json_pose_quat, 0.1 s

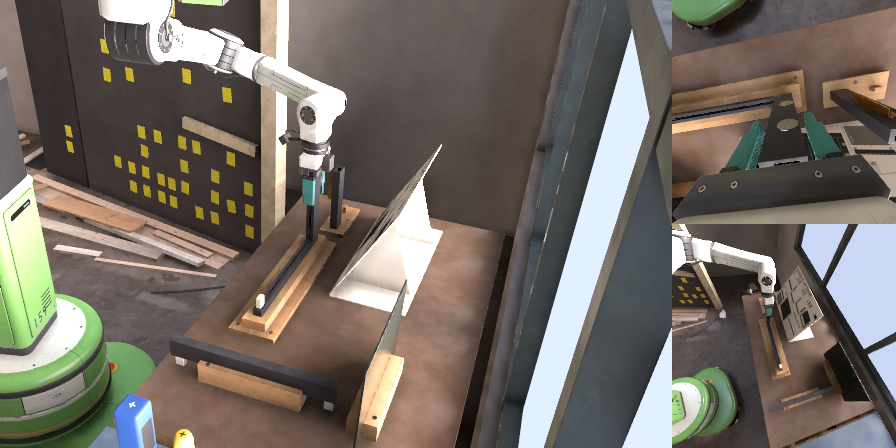R 683 160 177, 0 0 -100, 24 97 0, 56. Base. Camera 821 -1299 970, -4 86 -51, 99 8 6
{"arm": {"position": [0.683, 0.160, 0.177], "rotation": [0.002, 0.123, 0.992, 0.000], "gripper": 0.056}, "base": [0.000, 0.000, 0.000]}

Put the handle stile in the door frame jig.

{"arm": {"position": [0.683, 0.161, 0.177], "rotation": [0.001, 0.123, 0.992, -0.001]}}
